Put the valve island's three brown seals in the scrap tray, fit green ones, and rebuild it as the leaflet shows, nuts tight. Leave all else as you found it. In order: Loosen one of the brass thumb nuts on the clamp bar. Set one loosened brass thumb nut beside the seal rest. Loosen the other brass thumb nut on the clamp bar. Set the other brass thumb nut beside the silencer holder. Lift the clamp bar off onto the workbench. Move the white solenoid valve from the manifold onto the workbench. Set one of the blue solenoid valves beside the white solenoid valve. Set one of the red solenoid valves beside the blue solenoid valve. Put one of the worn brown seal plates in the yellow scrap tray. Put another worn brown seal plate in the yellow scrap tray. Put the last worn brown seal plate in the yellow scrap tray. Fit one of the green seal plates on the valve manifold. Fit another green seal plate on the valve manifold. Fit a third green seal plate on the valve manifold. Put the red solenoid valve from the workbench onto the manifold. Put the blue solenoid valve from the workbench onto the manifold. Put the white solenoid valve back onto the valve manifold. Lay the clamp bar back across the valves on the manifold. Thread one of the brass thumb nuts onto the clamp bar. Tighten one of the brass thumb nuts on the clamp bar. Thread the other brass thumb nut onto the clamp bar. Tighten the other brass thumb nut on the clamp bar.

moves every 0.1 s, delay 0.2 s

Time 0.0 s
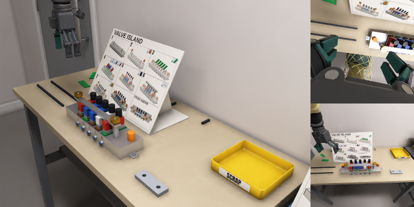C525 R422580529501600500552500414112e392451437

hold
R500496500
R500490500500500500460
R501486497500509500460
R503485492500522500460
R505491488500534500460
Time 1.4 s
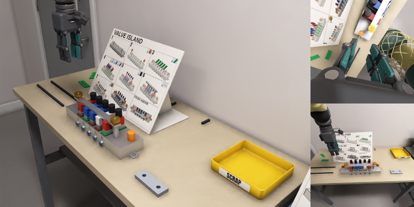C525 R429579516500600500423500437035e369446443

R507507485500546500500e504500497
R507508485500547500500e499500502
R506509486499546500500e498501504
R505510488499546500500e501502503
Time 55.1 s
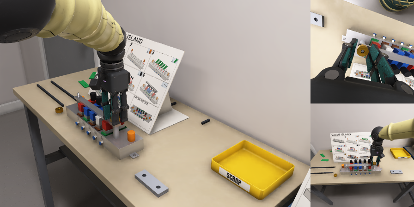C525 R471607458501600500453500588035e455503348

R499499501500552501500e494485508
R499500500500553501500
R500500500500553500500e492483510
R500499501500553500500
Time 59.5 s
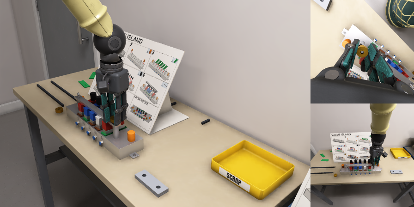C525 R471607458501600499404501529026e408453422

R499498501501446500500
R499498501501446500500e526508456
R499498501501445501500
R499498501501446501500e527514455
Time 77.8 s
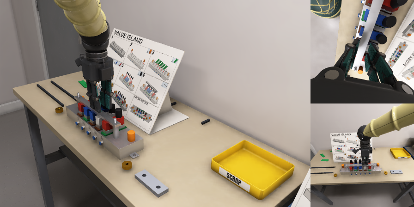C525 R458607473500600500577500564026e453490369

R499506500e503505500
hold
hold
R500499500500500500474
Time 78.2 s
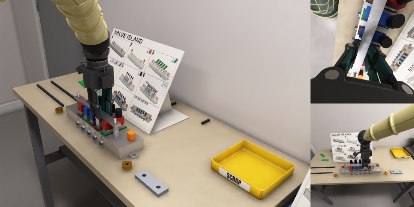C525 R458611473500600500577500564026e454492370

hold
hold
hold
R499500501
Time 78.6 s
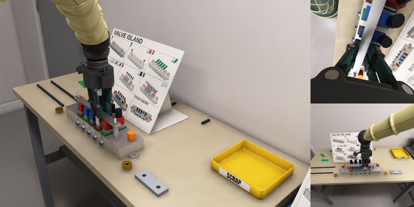C525 R459611473500600500577500564022e454492370

hold
hold
hold
R500484500
R498470498
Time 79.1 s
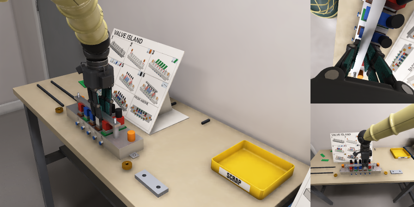C525 R458611473500600500577500564021e454491370

R487469490e489488480
R477481481e489491476
R474501477e493496480
R474521477e499503488
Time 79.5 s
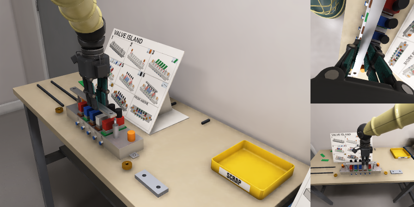C525 R453600469501600500577499564022e449486362

R481536485e506509501
R489543492e511513513
R496545498e514515518
R498543499e515517519
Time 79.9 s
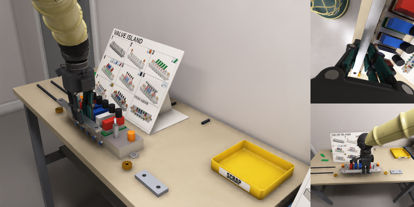C525 R445614462501600500577500564021e451489362

R499534500e512515515
R500526500e509511512
R500517500e505507508
R500510500e503505505
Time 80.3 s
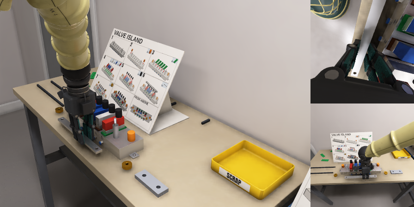C525 R445630462500600499577500564021e456496370

R499504500
hold
hold
hold
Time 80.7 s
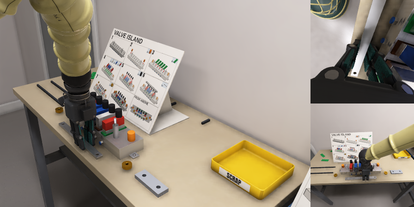C525 R445632462501600500577500564021e457497371

R500501500500500500514
R500500501500501500510
hold
hold
hold
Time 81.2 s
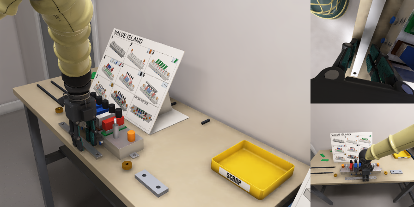C525 R445632462500600500577500564031e457497371

hold
R500493500
R500484500
R499474500
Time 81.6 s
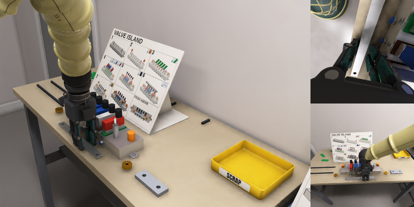C525 R445631462500600500577500563032e457496371

R499467500e490488483
R502458502e488487479
R504452503500502500496e485484480
R507455506500514500500e484480489
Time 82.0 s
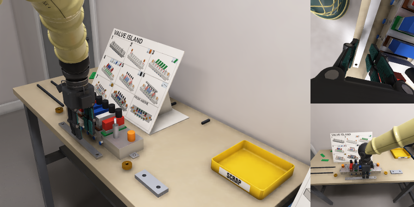C525 R445617462501600500577500563032e452491363

R509464509499528500500e485479500
R512475512499541500500e485478510
R514483513500549501500e484476517
R516489513500552501500e485476523
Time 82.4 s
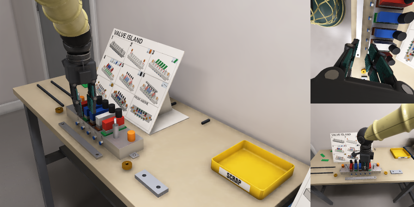C525 R449601466501600500596499530028e445482362

R517491514500553500500e485476527
R516495515500553500500e484477530
R515498514500550500500e485480531
R512505510500537500500e491488527
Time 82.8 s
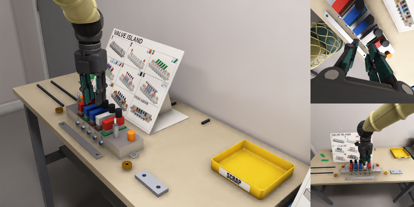C525 R457597472500600500588500453028e439471373

R508512507500521500500e498497520
R504512503500509499500e501501513
R501508501500503499500e501501506
R499503500e501501502
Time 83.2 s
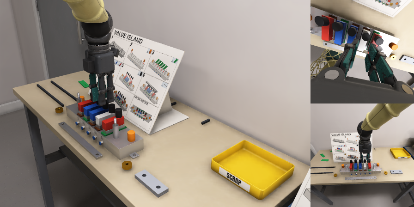C525 R461601475500600500564500423028e437469383

Re500501500
R500500500
hold
R499500500
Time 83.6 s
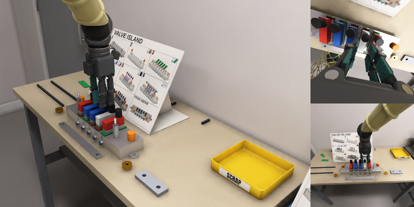C525 R461602475501600500564500423028e437469383

R498504499
R497511499
R498521499
R500527500
R500525500
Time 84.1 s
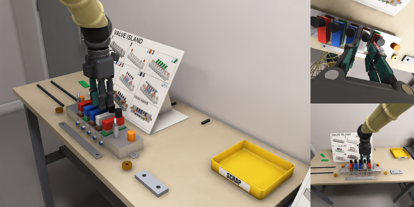C525 R460605474501600500564499423028e438470386

R500517500
R499508500
hold
hold
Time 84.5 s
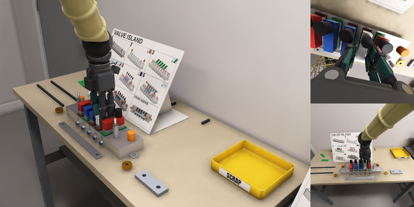C525 R460614474501600500564499423028e440472390

R500499500500500500472
hold
hold
hold
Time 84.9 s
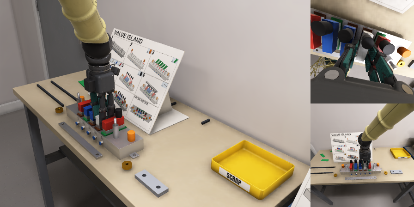C525 R460614474501600500564500423022e440472390

hold
hold
R500487501e499498490
R500472501
R500459500
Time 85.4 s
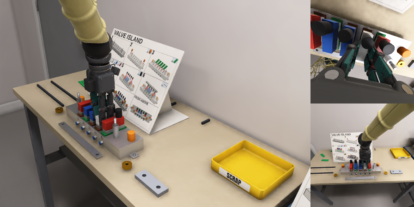C525 R460614474501600500564499423021e440472389

R501453498e487487475
R511461491
R524476481
R533491473
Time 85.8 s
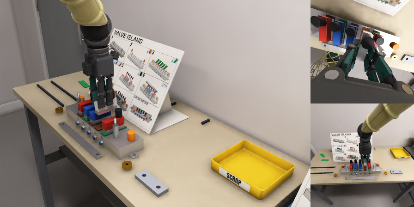C525 R461596474501600500564500423021e435467378

R537500470e508513471
R538505469e510516473
R538507469e509516476
R538511469e509516479
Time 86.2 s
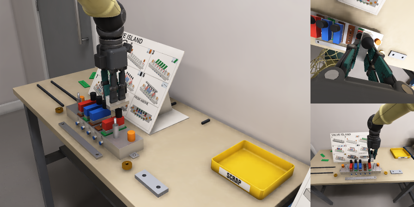C525 R475593462500600500564500423021e438472365

R537515471e510517482
R536519471e511518484
R536520471
R536519471
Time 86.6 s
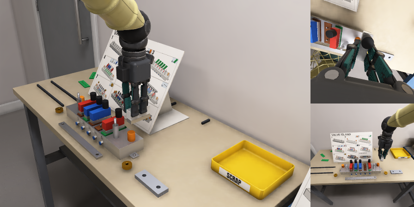C525 R491599448500600500564500423021e442480356

R535519472e511520486
R535519471
R534521472
R527525478
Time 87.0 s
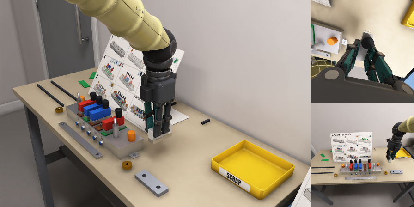C525 R506607435500600500564500423021e447489350

R519529485e512520497
R509528493e510516500
R502525498
R499518501
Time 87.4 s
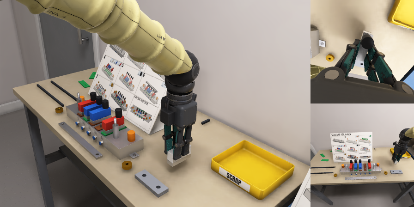C525 R517619426500600500564500423021e452497349

R499510501
R499504501
hold
hold
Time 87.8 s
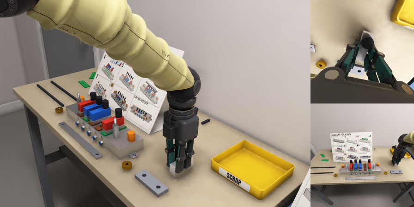C525 R517625426501600500564499423021e453499351

R499502500
R499501500501500500514
hold
R499500501500500500500
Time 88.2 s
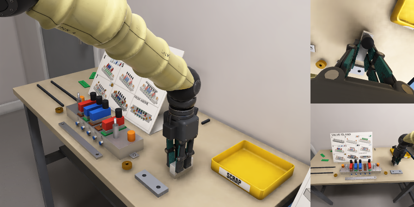C525 R517625426501600500564499423022e453499350

hold
hold
hold
hold
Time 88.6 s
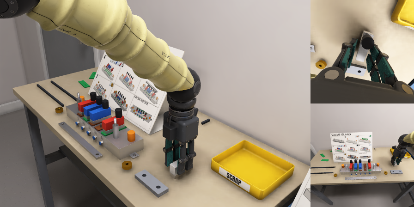C525 R517626426500600500564500423036e453499351

R500492500
R499483500
R499474500
R497468502500500500493e490489492
